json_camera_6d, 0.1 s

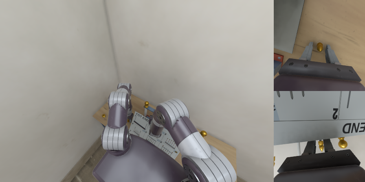R 156 198 774, 21 -17 96, -97 -19 17, 28. L -89 310 999, -4 74 67, -93 -27 25, 43. Base. Camera 972, 0 -66 -76
{"right": {"position": [0.156, 0.198, 0.774], "rotation": [-0.157, 0.967, 0.203, -0.966, -0.194, 0.174], "gripper": 0.028}, "left": {"position": [-0.089, 0.310, 0.999], "rotation": [-0.365, 0.609, -0.704, -0.930, -0.273, 0.246], "gripper": 0.043}, "base": [0.000, 0.000, 0.000]}

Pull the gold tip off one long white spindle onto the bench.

{"right": {"position": [0.156, 0.198, 0.774], "rotation": [-0.157, 0.967, 0.202, -0.966, -0.193, 0.174], "gripper": 0.028}, "left": {"position": [-0.082, 0.281, 0.985], "rotation": [-0.361, 0.610, -0.706, -0.932, -0.269, 0.244], "gripper": 0.044}, "base": [0.000, 0.000, 0.000]}
